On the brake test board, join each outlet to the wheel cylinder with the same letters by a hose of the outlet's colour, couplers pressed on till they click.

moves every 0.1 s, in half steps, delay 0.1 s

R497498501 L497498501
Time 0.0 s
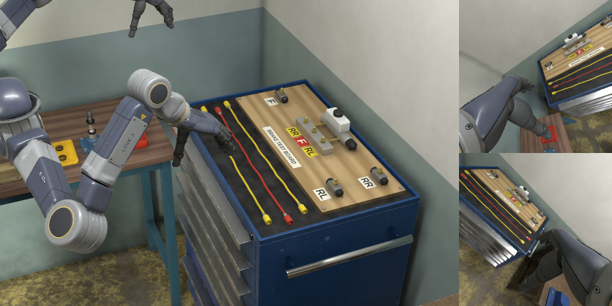C535 R483714546500600500586500551096t515488623i521606624m504606625r487607622l472604602e425713486 L446697672500600500414500449096t515512623i521394624m504394625r487393622l472396602e364678701

Le507512500
Le517530499
Le521536497
hold
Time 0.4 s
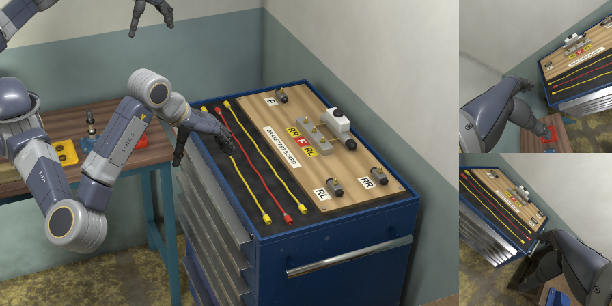C535 R483714546500600500586500551096t515488623i521606624m504606625r487607622l472604602e425713486 L446697672500600500414500449096t515512623i521394624m504394625r487393622l472396602e367682700

hold
hold
hold
B501500500
B506498498
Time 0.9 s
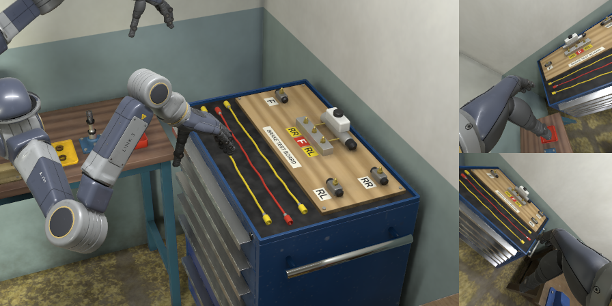C535 R483714546500600500586500551096t515488623i521606624m504606625r487607622l472604602e425713486 L446697672500600500414500449096t515512623i521394624m504394625r487393622l472396602e367683700

L497500501 B514494494
L502502501 B524490489
B533486486
B540483483
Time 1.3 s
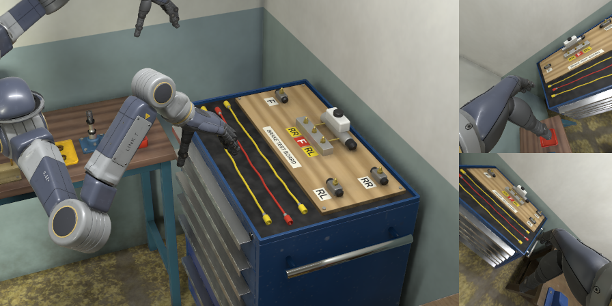C535 R489713544500600500587500549096t515488623i521606624m504606625r487607622l472604602e433713485 L454697671500600500413500451096t515512623i521394624m504394625r487393622l472396602e381683701

B545481481
B549480479
B551479478
B550479478
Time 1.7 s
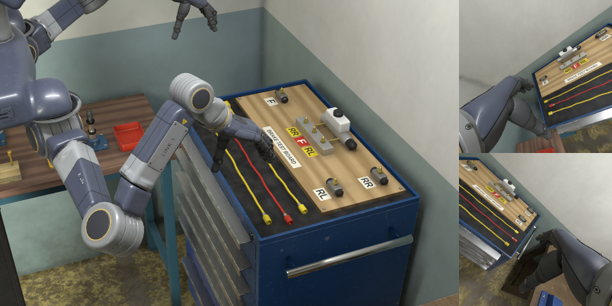C535 R510714538500600500590500544096t515488623i521606624m504606625r487607622l472604602e449713482 L483697666500600500410500456096t515512623i521394624m504394625r487393622l472396602e411683701

B548479479
B545481480
B541483482
B534486485
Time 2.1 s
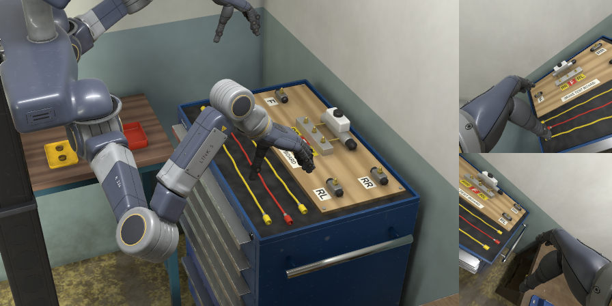C535 R530714530499600500593500538096t515488623i521606624m504606625r487607622l472604602e464713478 L511697660499600500407500462096t515512623i521394624m504394625r487393622l472396602e440683699

B525490489
B516494493
hold
hold
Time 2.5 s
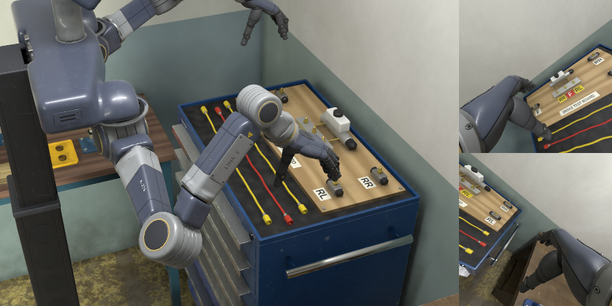C535 R539714525499600500594501535096t515488623i521606624m504606625r487607622l472604602e470713476 L524697656499600500406499465096t515512623i521394624m504394625r487393622l472396602e451683698

hold
hold
hold
hold
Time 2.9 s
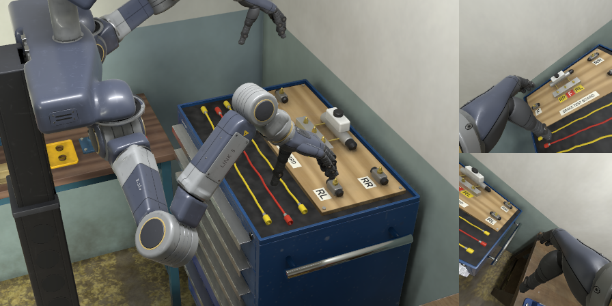C535 R537713526500600500594500535096t515488623i521606624m504606625r487607622l472604602e470713476 L522697656500600500406500465096t515512623i521394624m504394625r487393622l472396602e451683698

hold
hold
hold
hold
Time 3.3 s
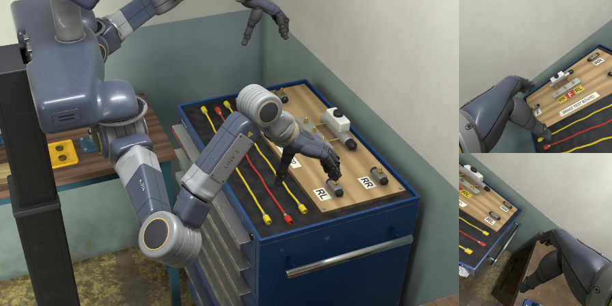C535 R538714526500600500594500535096t515488623i521606624m504606625r487607622l472604602e470713476 L523697656500600500406500465096t515512623i521394624m504394625r487393622l472396602e451683698

hold
R499508502e503508502 L499510502e501510498
R499524502e503524502 L499526502e501526498
R497536501e502536501 L497536501e501538498
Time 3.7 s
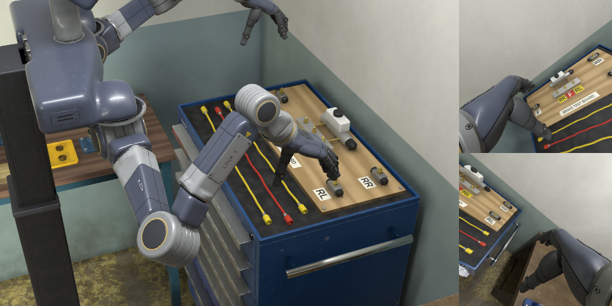C535 R538715526500600500594500535096t515488623i521606624m504606625r487607622l472604602e470716476 L523699656500600500406500465096t515512623i521394624m504394625r487393622l472396602e451686698

R497536501e502538501 L497536501e501538498
R496526502e503528502 L496526500e501530498
R496510502 L494512501
hold
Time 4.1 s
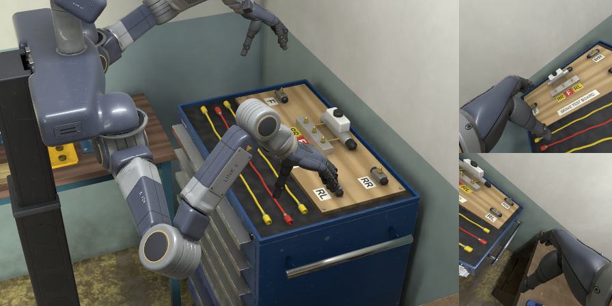C535 R538723526500600500594500535096t515488623i521606624m504606625r487607622l472604602e470722476 L523706656500600500406500465096t515512623i521394624m504394625r487393622l472396602e451692698

hold
hold
R497500501
hold
Lr500502500
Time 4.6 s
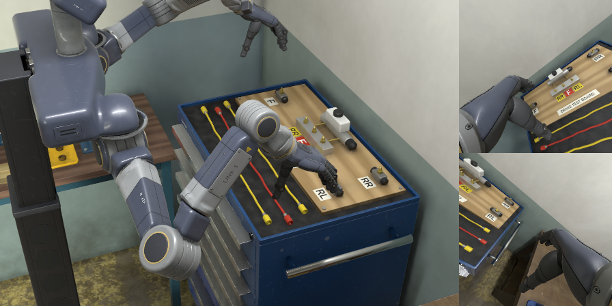C535 R538723526500600500594500535096t515488623i521606624m504606625r487607622l472604602e470722476 L523706656500600500406500465096t515512623i521394624m504394625r487393622l472396602e451692698

L497498501i501500500m501500500r500520501l501508504
Li502500500r501552487l503537506
Li502500500m502500500r502562457l507561486
Lr502542447l506555457
Lr502515460l504527453
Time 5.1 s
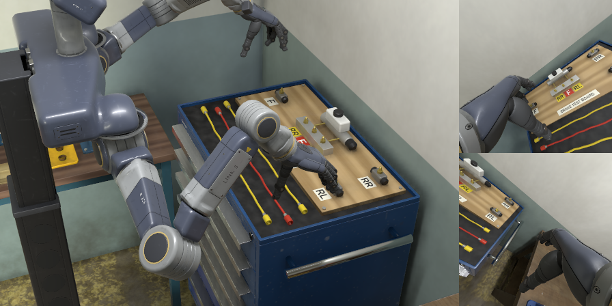C535 R538723526500600500594500535096t515488623i521606624m504606625r487607622l472604602e470722476 L523706656500600500406500465096t515512623i523395624m506394625r489455595l476448600e451692698

Lr501502487l501504471
Lr500500498l500499493
Lr500500498l501500498
Rr500499500 Lr500499497
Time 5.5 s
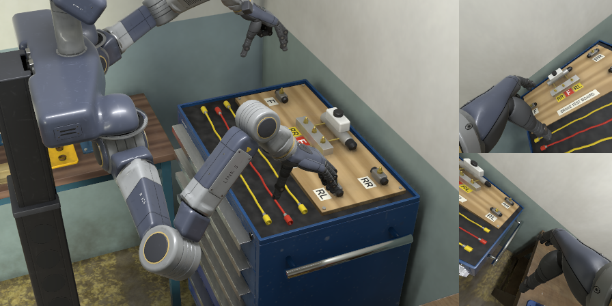C535 R538723526500600500594500535096t515488623i521606624m504606625r487607622l472604602e470722476 L523706656500600500406500465096t515512623i523394624m506394625r490460569l479462562e451692698

Ri501500500m501500500r500480501l501492504 Lr500500498
Ri502500500m502500500r501448487l503463506 Lr500500498l500499499
Rr502437457l507439486 Lr500500499
Ri502500500r502458447l506446460
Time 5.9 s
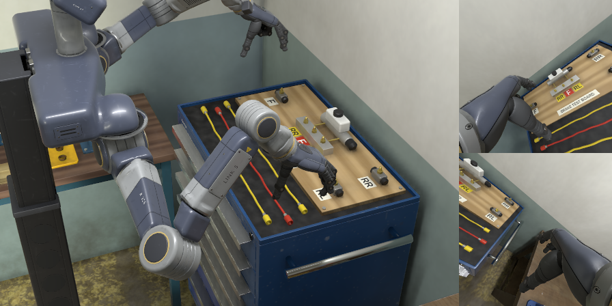C535 R538723526500600500594500535096t515488623i523605624m506606625r488555608l474566608e470722476 L523706656500600500406500465096t515512623i523394624m506394625r490460566l479461560e451692698

Rr502485460l505473455
Rr501499487l501496473
Rr500500498l500500491
Rt500504501i500493501m500496500r500500497l500500495 L496500502t500496501i501507501m500504500
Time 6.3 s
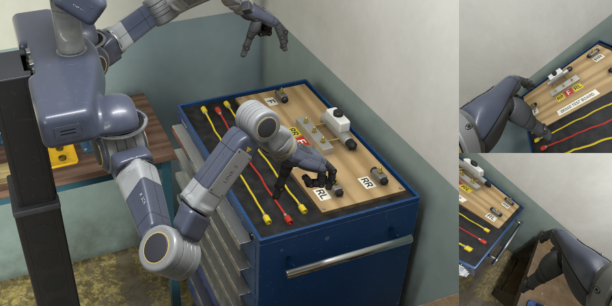C535 R538723526500600500594500535096t515488623i524605624m506606625r490540570l479539563e470722476 L523706656500600500406500465096t515512623i523394624m506394625r490460566l479461560e451692698

R497502508t500512501i500485501m500488500 L493506507t500488501i501515501m500512500
R499508516t500511501i500486501m500488500 L489512514t500489501i500514501m500512500
R500514529t500513500i500489500m500488500 L483524527t500487500i500511500m500512500
R502520537t500512500i500489500m500488500 L479534536t500488500i500511500m500512500
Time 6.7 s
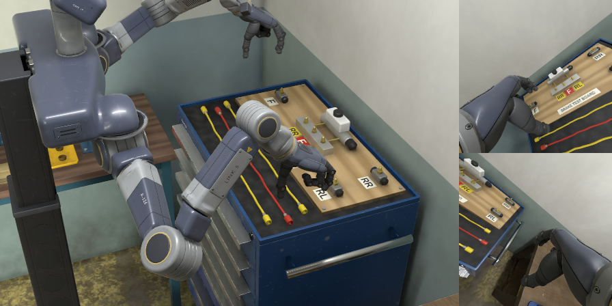C535 R539725529500600500594500535076t515500624i524590626m506594625r490540566l479539560e472723477 L522709659500600500406500465076t515500624i524410626m506407625r490460566l479461560e448694700

R502524544498500499500t500513500i500489500m500488500 L476540541502500501500t500487500i500511500m500512500
R504526545t500513500i500489500m501488500 L473542542t500487500i500511500m500512500
R502528544498500499500t500511500i500488500m501488500 L474542540t500489500i500512500m500512500
R503528543t500510500i500488500m500488500 L474542540502502501500t500490500i500512500m500512500e457532527
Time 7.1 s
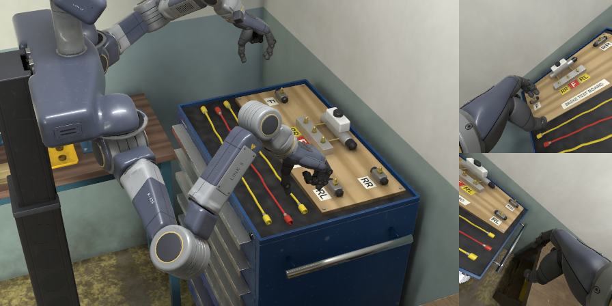C535 R540731538500600499594500535046t515516624i524575626m507578625r490540566l479539560e476725480 L517718668499600501406500465046t515484624i524424626m506422625r490460566l479461560e441702706

R502528544498498499500t500509500m500488500e520504513 L474542540t500491500m500512500e457528522
R503528543497498498500t500509500i500494500m500495500 L474544540502500501500t500491500i500506500m500505500
R503528543t500503500m500495500 L477544540503500499500t500497500i500504500m500505500
R503530543498500499500t500503500m500497500 L477544540503500499500t500497500m500503500
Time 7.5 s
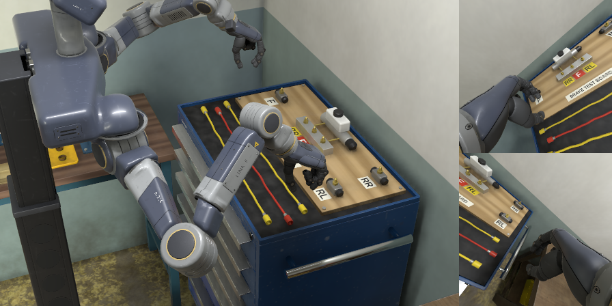C535 R541737548501600497593500536027t515526624i524566626m506568625r490540566l479539560e480727483 L512728677499600503406500466026t515474624i524434626m506432625r490460566l479461560e431710711

R503530540t500502499i500497499m500498499 L475544539t500498499i500503499m500502499
R502530542498500499500t501511497i499494498m500495498r500501498l500501498 L476544537502500501500t501489497i499506498m500505498r500500498l500500498
R502532542t500502500i500498500m500498500r500501500l500501500 L476546537503502502500t500498500i500501500m500501500r500500499l500501500e460528507
R503532540497500498500t500507498i499497499m500496499r500500498l500500499 L476546537t500493498i499503499m500504499r500500498l500500499e455528507
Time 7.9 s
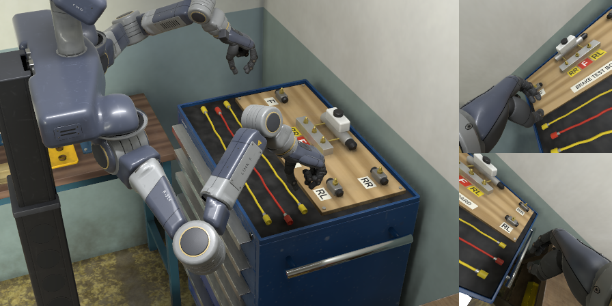C535 R543744557501600496593500536015t516532623i523561625m506563624r490540565l478539559e485729488 L507738686498600504406500466015t516468623i523439624m506437624r490460565l479461559e421717714

R504534538t501511497i499495499m499494498r500500497l501500497 L477546535503500499500t501489497i499505499m500506498r500500497l500500497e457530503
R504534538498498499500t499498501i500503501m500502501r500500501l501500501 L478548534503500499500t499502501i500497501m500499501r500500501l500500501e462530500
R503536535497500498500i501505501 L478550534502500501500
R503536535497500498500t499491503r500500502l500500502 L480548535503500502500t499509503i501494501r500500502l500500502
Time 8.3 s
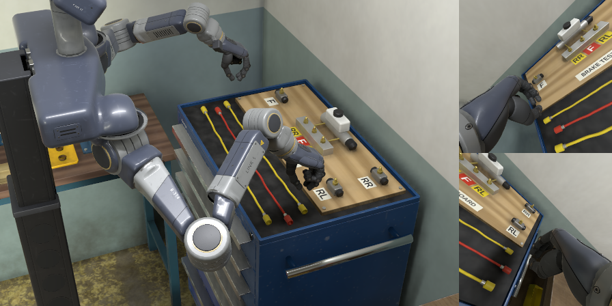C535 R544752565502600493593500536015t515533623i523563625m506563625r490540565l479539559e489732493 L503749694498600506406500466015t515467623i523437625m506437625r490460565l478461559e412724714

R502538534r500500501e515510521 L481550530504502500500r500500501
R501542532497500498500 L482552529504502500500
R500544529495498497500 L483552527504500500500
R501544524497498498500 L485552524504500500500e472524492
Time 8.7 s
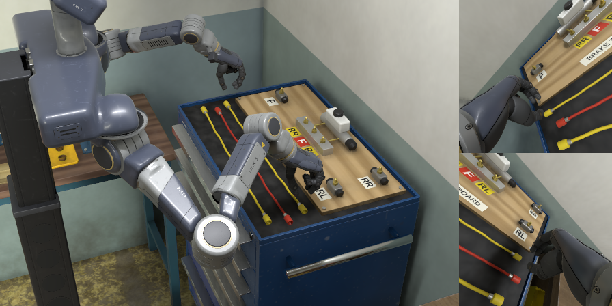C535 R545762573504599490593500537021t515529625i524565625m506565626r490540566l479539559e492735497 L499761700497600509406500467021t515471625i524435625m506436625r490460566l478461559e404731712

R501542517498500499500 L488548516e478518493
R500538512 L492542509
R500526504 L495528504
R499514502 L497516501
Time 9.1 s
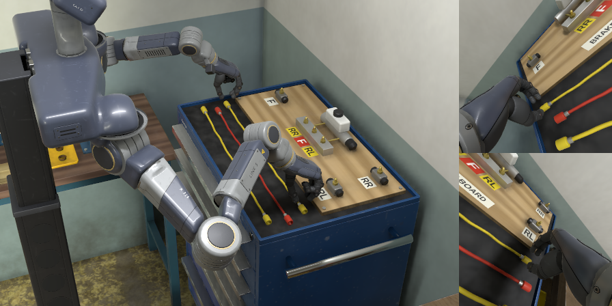C535 R545770576504599490593500537021t515529625i524565625m506565626r490540566l479539559e491739499 L497770703497599510405500467021t515471625i524435625m506436625r490460566l478461559e400735711

R498506499 L498506499
hold
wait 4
R498498496 L497498498
hold
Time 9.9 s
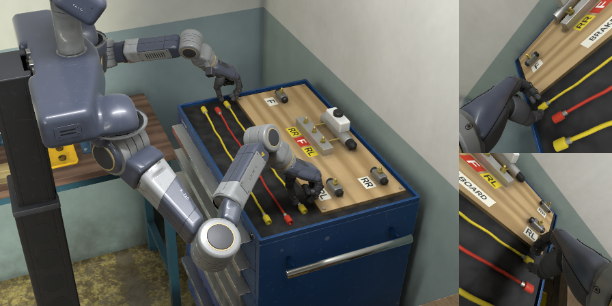C535 R545771576504599490593500537021t515529625i524565625m506565626r490540566l479539559e491739499 L497771703497599510405500467021t515471625i524435625m506436625r490460566l478461559e400736711

R497498498
L498498499
hold
R497502501 L498500499
R495512504 L500510493502498501500
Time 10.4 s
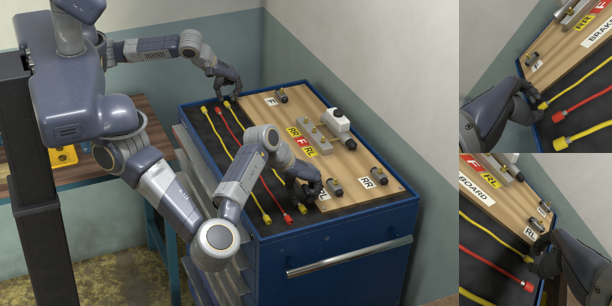C535 R545771575504599490593500537021t515529625i524565625m506565626r490540566l479539559e491739499 L497771703497599510405500467021t515471625i524435625m506436625r490460566l478461559e400736711

R492522509498502499500 L503522485502496501500
R493526507e500506504 L501526487
R496524502 L499522494
R498518499 L498518499
